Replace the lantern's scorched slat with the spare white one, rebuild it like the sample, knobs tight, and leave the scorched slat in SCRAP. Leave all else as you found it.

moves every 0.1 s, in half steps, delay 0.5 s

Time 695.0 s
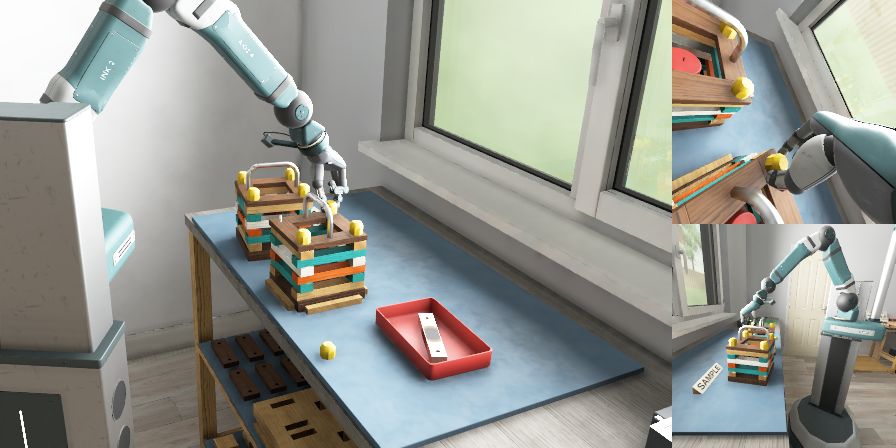C523 R502635602503598482570511571012t515527624i516565625m506544573e426522553

R500500512446406481500
R495500512449398473500t500507500i499497501m500500501
R490498510455398463500t500505499i499498500
R488500507464414463500t501514497i501490498m500500499
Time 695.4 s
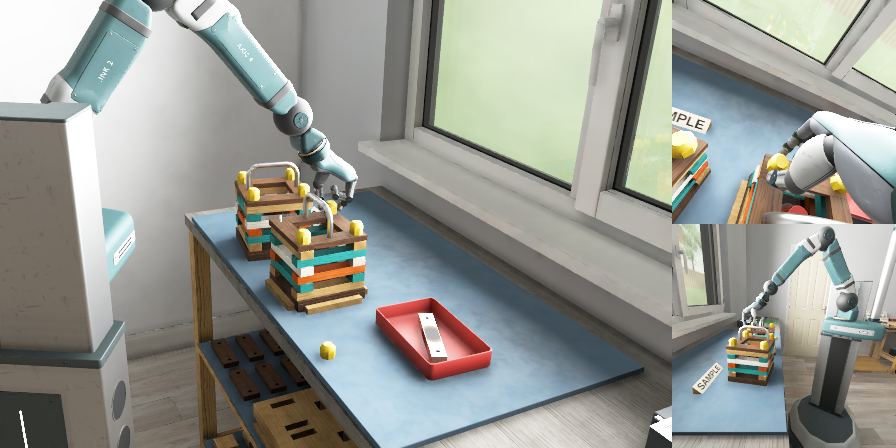C523 R502635601487596525599511511013t514526625i516565625m506544572e426521550

R496500502493482492500t502523492i503481493m500500497
R510498497523558526500t502530488i504474489
R512498493541594537500t502526491i503478491m500500497
R510498490548602533500t501521494i503482494
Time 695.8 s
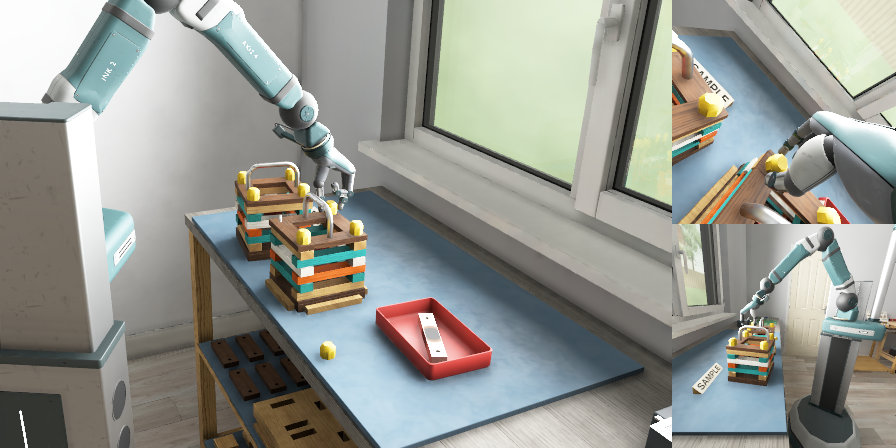C523 R502635601495599488580511560017t515524625i516568625m506544573e427522553

R507500487556604524500t500507499i501494499m500500501
R504500486553588514500t500499500i500502501
R502498495510516501500t501498499i501503500
R501498506464442492500
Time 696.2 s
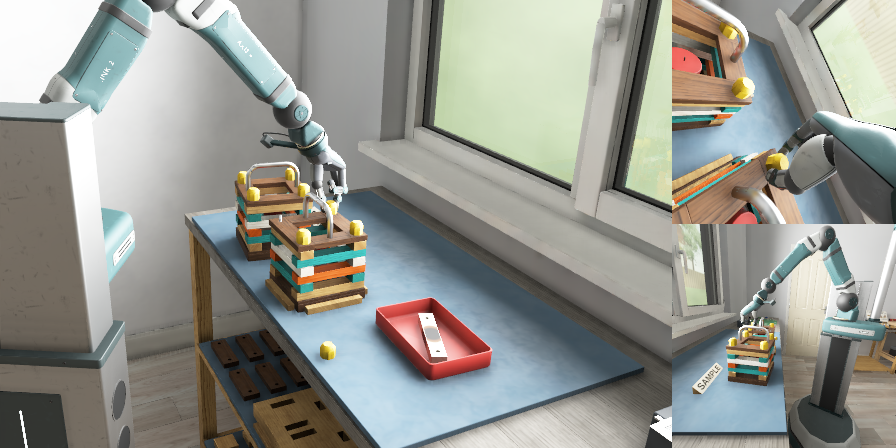C523 R501635602503598482570511571011t516528624i515564624m506544571e426522553

R500500512447408483500
R495500512449400473500t499500501i499497501m500500503
R490500510455398463500t499505500i499498500
R488502507464412463500t500517496i501487496m500500499
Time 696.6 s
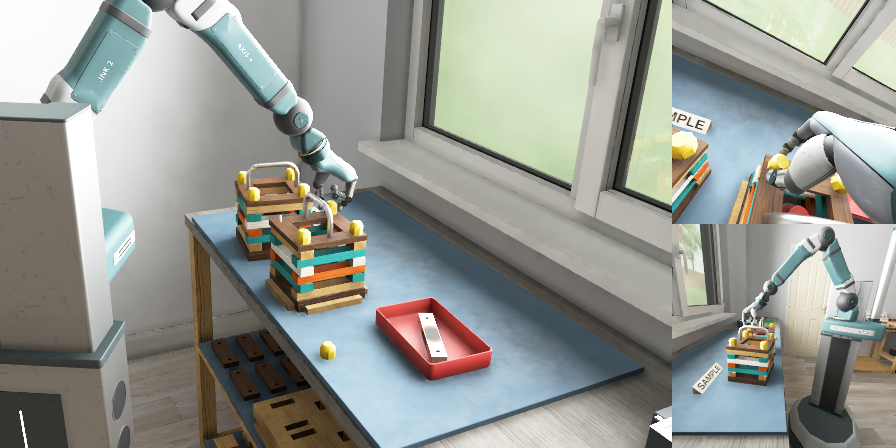C523 R502635601486596525599511511013t515526625i515565625m506544571e426521551

R496500502492482493500t502527491i504477491m500500497
R508498498523558526500t502529489i504475489
R512498493541594537500t502529489i504474489m500500497
R510498490547602531500t502522493i504480493
